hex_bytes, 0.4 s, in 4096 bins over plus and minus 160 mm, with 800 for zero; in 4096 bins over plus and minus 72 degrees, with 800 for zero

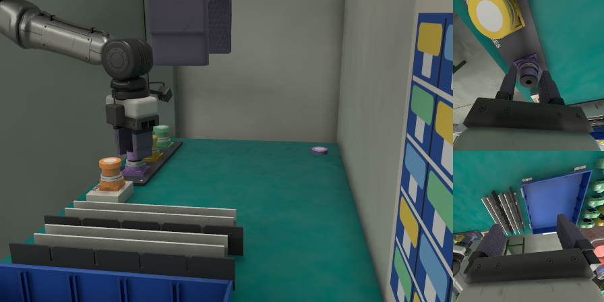R -24 22 375, 0 100 0, -16 0 -99, 94. L -181 248 845, -1 100 0, 75 0 -67, 41. Base. Camera 302, 0 29 96, 100 1 0

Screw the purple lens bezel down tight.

8008008008008008000007F780480D7F7803927BEF800800800
